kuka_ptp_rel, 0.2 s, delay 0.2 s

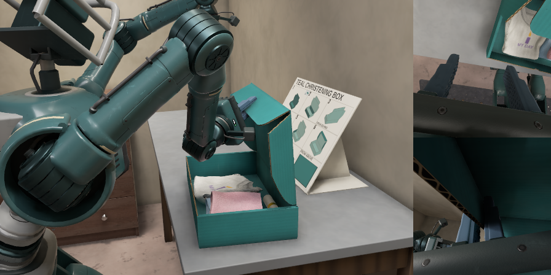R joints 130 0 -136 119 -10 -82 -132, 490 82 278, 80 53 27, 34 -3 -94, 7. L joints 143 47 -118 78 121 -110 22, 447 330 345, 1 0 -100, -9 -100 -1, 60. Torso joints 270. Base. Camera 148 -862 497, 22 93 -29, 97 -24 -4

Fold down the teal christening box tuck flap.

R: PTP_REL {A1 0.18, A2 0.45, A3 0.24, A4 0.24, A5 0.24, A6 0.67, A7 0.24}
R: GRIP(8.0)
